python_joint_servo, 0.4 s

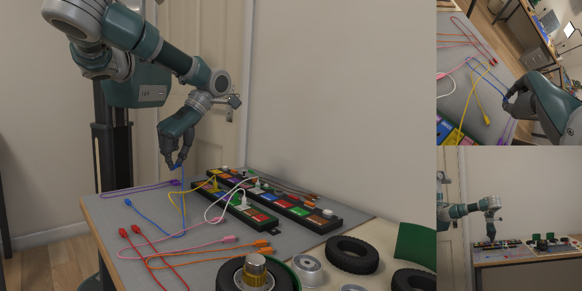R joints 108 42 -122 117 -82 104 -9, 391 -207 104, -17 5 -99, -25 -97 0, 0, tips 15 37 124, 16 57 125, 7 45 63, -10 43 57, -22 42 51. Torso joints 637. Base. Camera 810 -708 293, -50 84 -21, 86 52 3
arm.servo_j([1.877, 0.731, -2.122, 2.037, -1.427, 1.824, -0.150])
arm.gripper.move(0.000)
arm.move_thumb(0.015, 0.037, 0.124)
arm.move_index(0.016, 0.057, 0.125)
arm.move_middle(0.007, 0.045, 0.063)
arm.move_ring(-0.010, 0.043, 0.057)
arm.move_little(-0.022, 0.042, 0.051)
torso.move(0.637)
base.move(0.000, 0.000, 0.000)

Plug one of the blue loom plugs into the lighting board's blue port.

arm.servo_j([1.884, 0.612, -2.136, 2.072, -1.614, 1.769, 0.077])
arm.move_thumb(0.016, 0.043, 0.122)
arm.move_index(0.017, 0.051, 0.123)
torso.move(0.639)
